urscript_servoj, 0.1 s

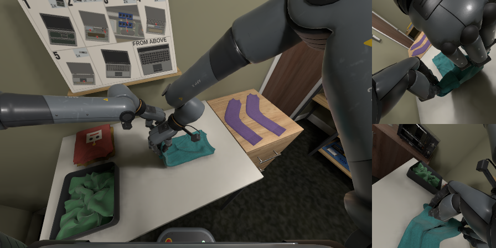R joints 128 23 -130 98 -146 -29 -108, 412 99 159, -2 9 -100, -25 96 9, 2, tips 16 36 124, 24 53 125, 6 54 126, -13 49 121. L joints 82 76 -95 122 87 -33 -13, 531 131 155, 12 11 -99, -30 95 7, 1, tips 17 -31 123, 24 -48 124, 6 -48 125, -13 -48 121. Torso joints 738. Base. Head 0 49. Camera 128 0 640, 66 0 -75, 0 -100 0
servoj([2.2367, 0.3978, -2.2654, 1.7183, -2.5420, -0.5086, -1.8902]) # right
rq_move(250) # right
set_thumb([0.016, 0.036, 0.124]) # right
set_index([0.024, 0.053, 0.125]) # right
set_middle([0.006, 0.054, 0.126]) # right
set_ring([-0.013, 0.049, 0.121]) # right
servoj([1.4244, 1.3231, -1.6521, 2.1257, 1.5120, -0.5785, -0.2214]) # left
rq_move(253) # left
set_thumb([0.017, -0.031, 0.123]) # left
set_index([0.024, -0.048, 0.124]) # left
set_middle([0.006, -0.048, 0.125]) # left
set_ring([-0.013, -0.048, 0.121]) # left
set_torso([0.738])
set_base([0.000, 0.000, 0.0000])
set_head([0.0001, 0.8494])

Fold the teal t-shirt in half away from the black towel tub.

servoj([2.2445, 0.4528, -2.2881, 1.7440, -2.5549, -0.5337, -1.9105]) # right
rq_move(255) # right
set_thumb([0.022, 0.074, 0.105]) # right
set_index([0.022, 0.032, 0.115]) # right
set_middle([0.006, 0.040, 0.118]) # right
set_ring([-0.013, 0.047, 0.121]) # right
servoj([1.4427, 1.2773, -1.6445, 2.1202, 1.4447, -0.6032, -0.1381]) # left
rq_move(255) # left
set_thumb([0.021, -0.065, 0.108]) # left
set_index([0.021, -0.027, 0.114]) # left
set_middle([0.006, -0.037, 0.119]) # left
set_ring([-0.012, -0.048, 0.121]) # left
set_base([0.000, 0.000, 0.0004])
